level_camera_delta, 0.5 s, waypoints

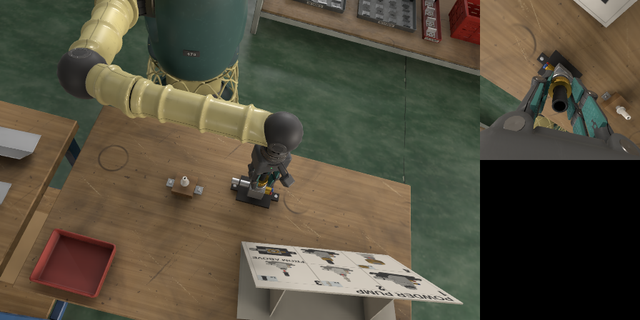R 175 855 392, 0 100 0, -98 0 -21, 34. Base. Camera 964, 12 88 45, 99 -14 0

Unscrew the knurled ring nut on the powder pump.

R500500499500462500466 B500500500
